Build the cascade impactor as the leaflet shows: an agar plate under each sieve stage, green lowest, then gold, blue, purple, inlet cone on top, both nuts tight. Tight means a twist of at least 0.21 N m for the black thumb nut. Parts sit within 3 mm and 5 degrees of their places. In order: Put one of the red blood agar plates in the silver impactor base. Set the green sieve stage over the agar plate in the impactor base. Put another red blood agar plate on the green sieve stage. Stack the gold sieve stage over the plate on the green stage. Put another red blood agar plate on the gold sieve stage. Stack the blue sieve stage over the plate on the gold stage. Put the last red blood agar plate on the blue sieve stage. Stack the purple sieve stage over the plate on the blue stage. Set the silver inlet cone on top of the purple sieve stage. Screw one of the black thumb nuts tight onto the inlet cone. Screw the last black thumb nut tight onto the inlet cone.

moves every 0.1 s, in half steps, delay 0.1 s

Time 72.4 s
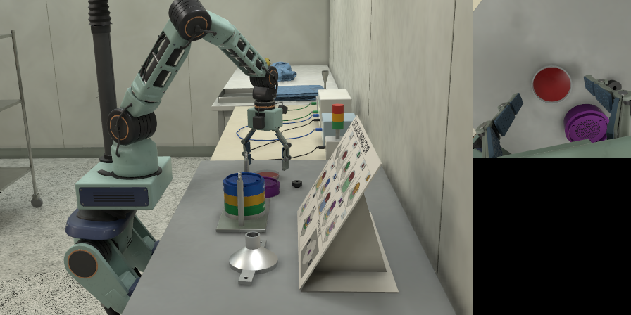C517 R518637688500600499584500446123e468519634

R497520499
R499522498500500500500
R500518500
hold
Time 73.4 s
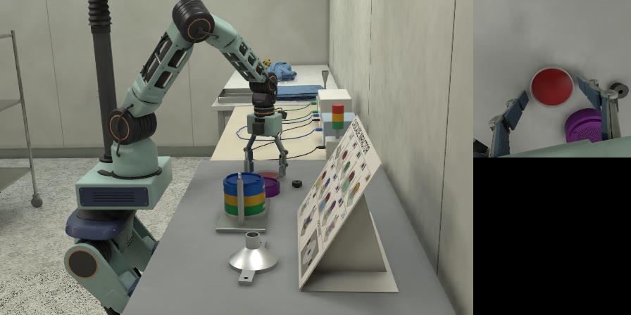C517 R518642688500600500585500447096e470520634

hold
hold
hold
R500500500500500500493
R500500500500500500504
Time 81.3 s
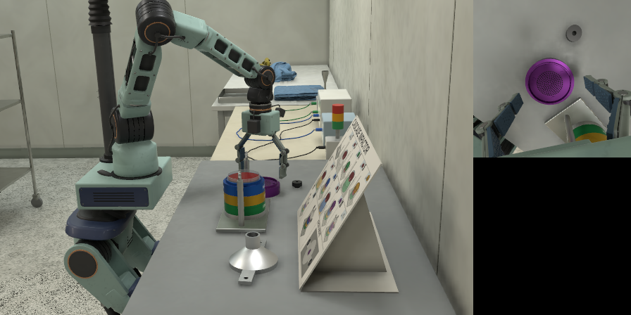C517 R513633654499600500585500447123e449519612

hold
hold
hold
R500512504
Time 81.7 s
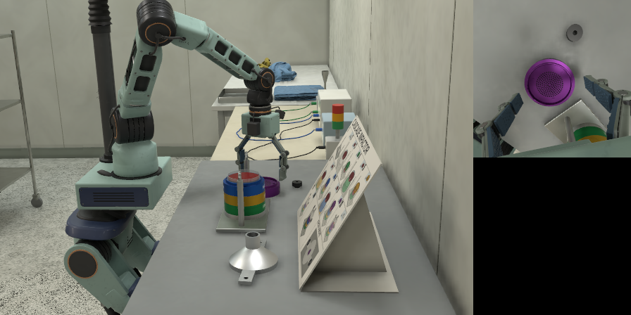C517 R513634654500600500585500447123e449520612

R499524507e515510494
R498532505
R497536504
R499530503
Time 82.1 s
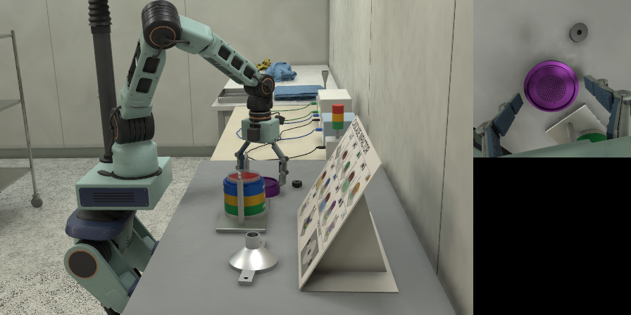C517 R513640655500600500585500447123e453522611

R498520501
R500510500
hold
hold
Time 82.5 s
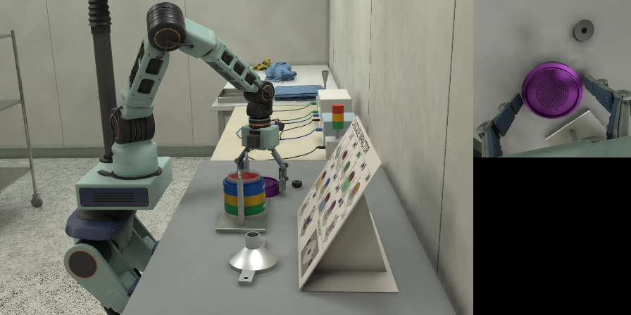C517 R512643655500600500585500447123e455523611

hold
R499500498500500500478
hold
R500500500
hold
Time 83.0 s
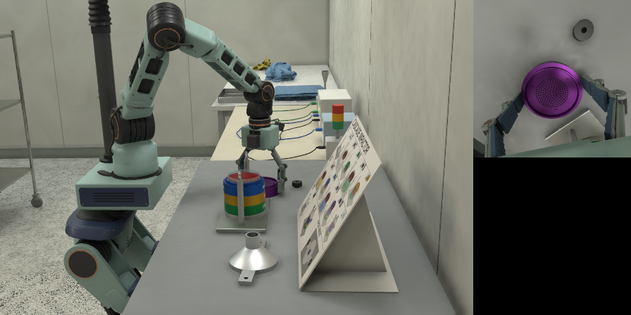C517 R512643655500600500585500447107e455523611

hold
hold
R500500500500500500492
hold
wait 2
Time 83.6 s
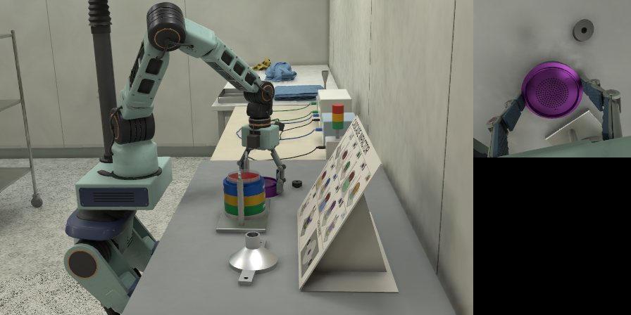C517 R512643655500600500585500447107e455523611

hold
R500486500
R502468499
R504444498
R506426495e462484500
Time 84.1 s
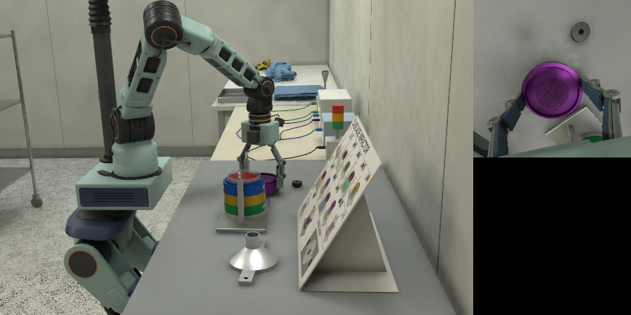C517 R513636655500600500585500447107e451520612

R511412486500502500500e458484497
R514404479e460486500
R514402475
R512400467
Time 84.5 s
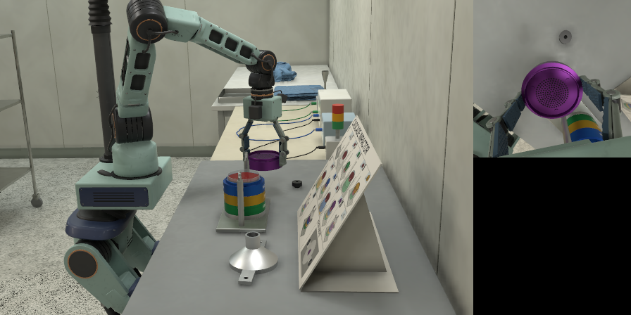C517 R516616651501600500584499446107e441517612

R505408453501502502500
R496414439
R485430427498502501500
R472446415498502501500e450508476
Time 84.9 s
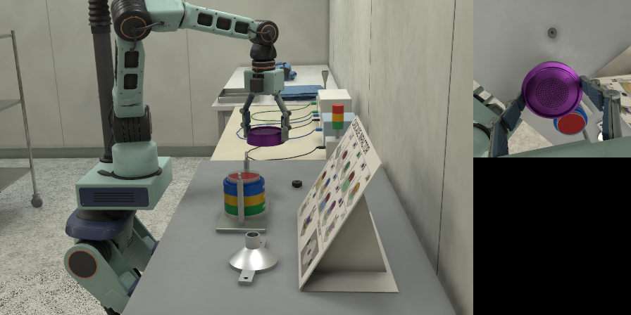C517 R515599640500600501584500445107e434516611

R464466408e445516468
R458486405498502501500
R456508410
R455528422499502503500
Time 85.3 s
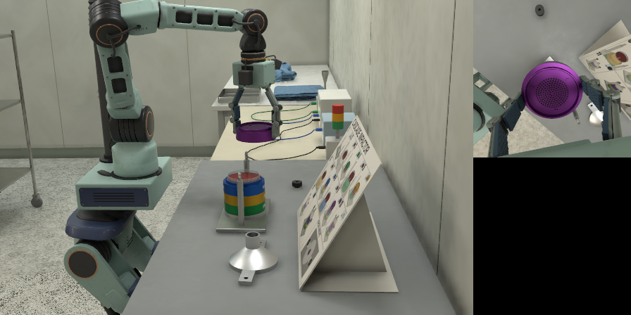C517 R506594618501600500583499444107e419520604

R462548439
R469558457500502500500
R482558478
R491550491
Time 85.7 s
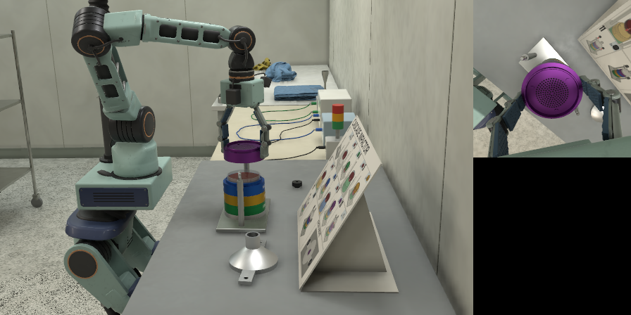C517 R499604609500600501582500443107e413523600

R496538497
R497524499
R500510500
R500502500
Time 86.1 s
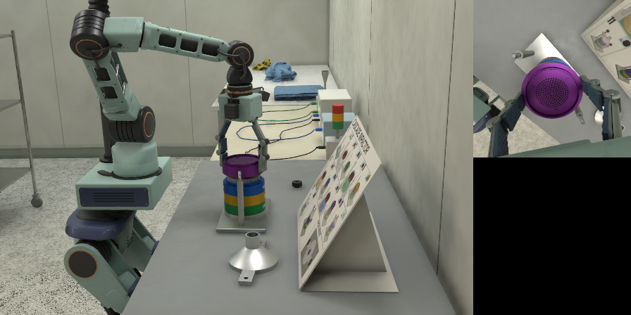C517 R499611608500600500582500443107e413525598

hold
hold
R500502500
R500506500
R502508499
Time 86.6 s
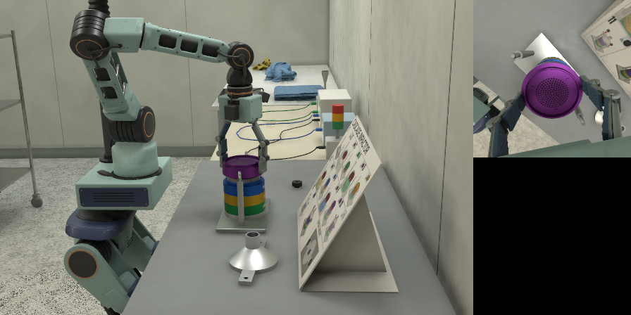C517 R499612608500600500582500443107e413525598

R502508499
R500508500
R500508500
R500508500
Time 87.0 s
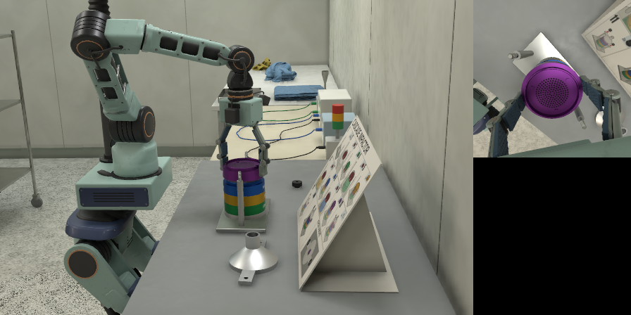C517 R499614608500600500582500443107e413525597

R500508500
R499508498
R500508500
R500508500
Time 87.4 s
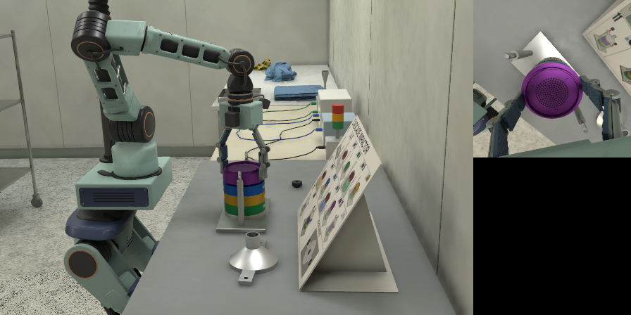C517 R499617608500600500582500443107e414526597

R500508500
hold
R500498500
hold
hold
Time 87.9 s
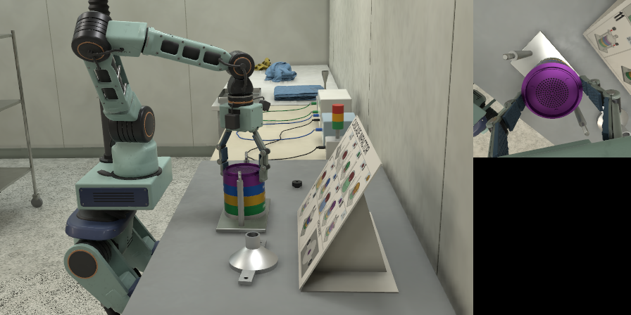C517 R499617608500600500582500443107e414526597

hold
hold
hold
R500500500500500500516
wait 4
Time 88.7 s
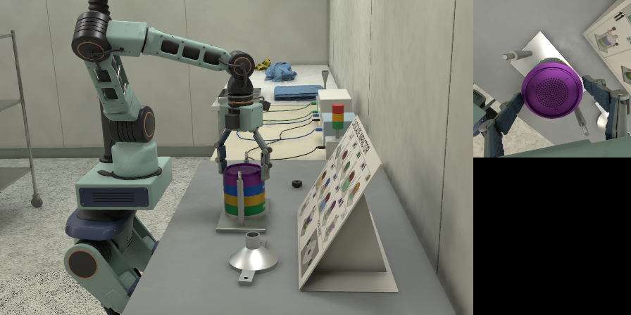C517 R499617608500600500582500443123e414526597

hold
hold
R499490498
R498476496
R498460483
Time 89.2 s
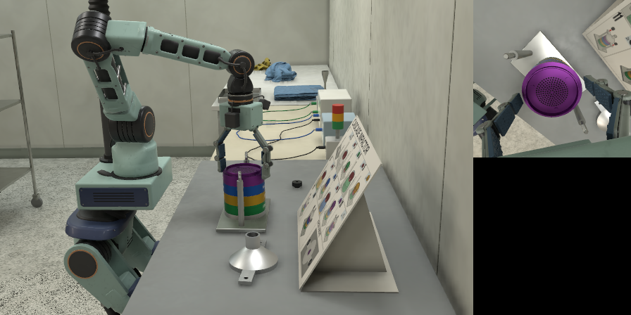C517 R499615607500600500582500443123e413526597

R500448466
R501446441
R502448420
R503464406
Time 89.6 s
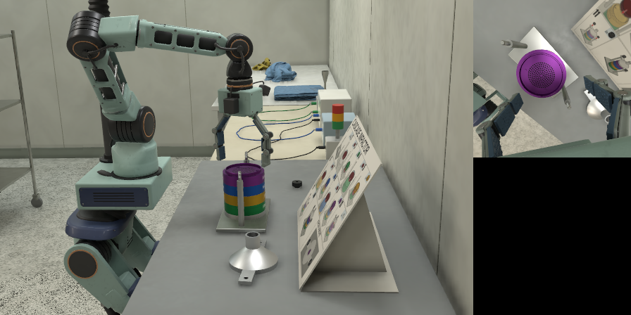C517 R499605598501600500582500443123e411526597

R504478399e510522475
R505494396e514528470
R505504396e518530470
R507514395e520532469
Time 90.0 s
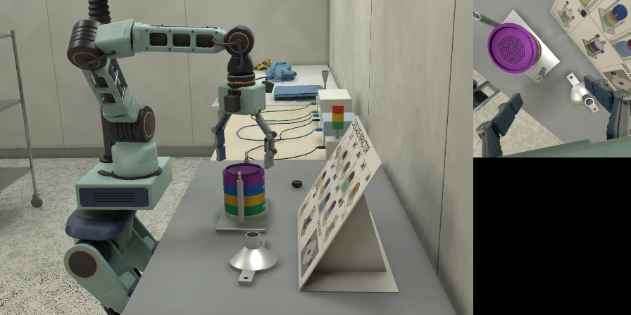C517 R500601573500600501582501443123e413532590

R506522398e522534468
R507534404e522538468
R506546407e524542468
R506554420e519542472
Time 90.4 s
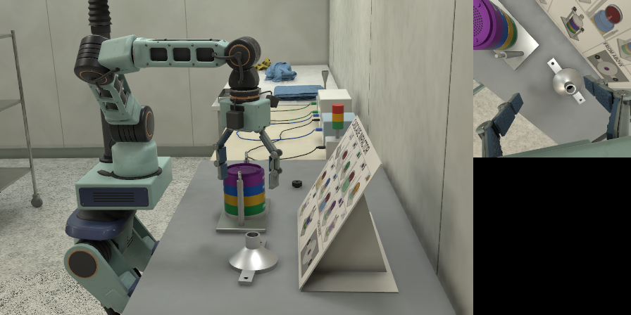C517 R501608552500600502583501444123e419541583

R505556435e514540475
R505554453
R505548470
R502540483
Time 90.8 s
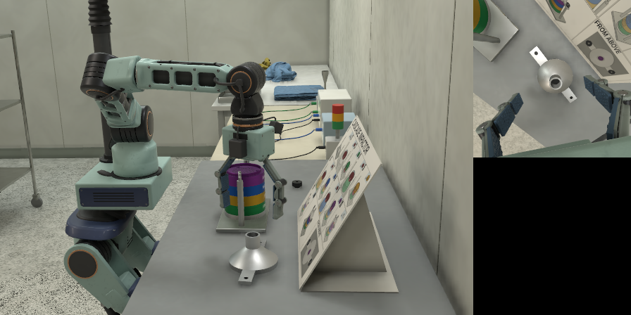C517 R502620541500600501583501444123e422549578

R501528493
R499516498
hold
hold
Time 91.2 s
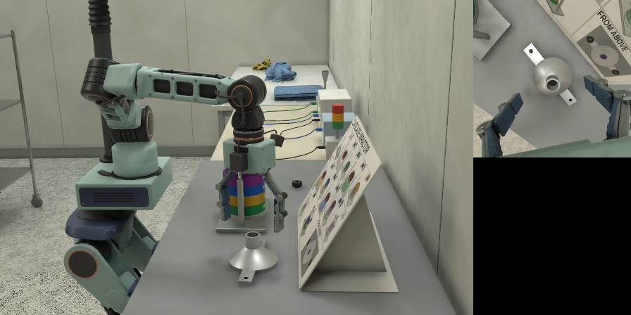C517 R502624540500600500583500444123e422550578

R501510502500500500460
R501520502500500500460
R500528500500500500460
R500528500500500500460
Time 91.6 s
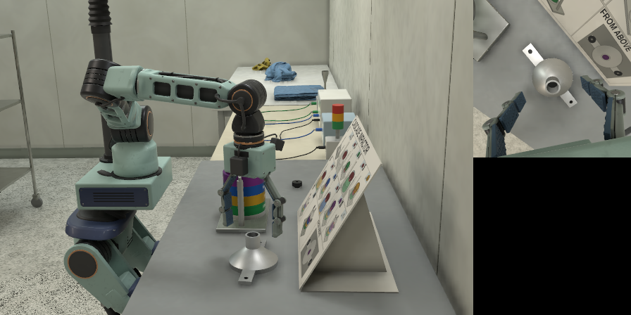C517 R502628540500600500583500444100e422551577

R502524499499500498460e496514493
R500516500499500498462e496512493
R498508501
R500502500
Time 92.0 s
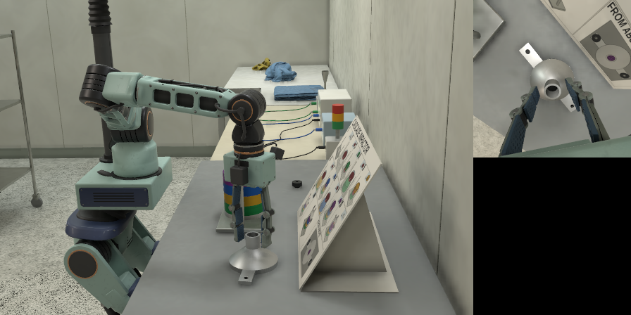C517 R502632540501600500583500444048e421553576

hold
hold
R500500500500500500474
hold
hold
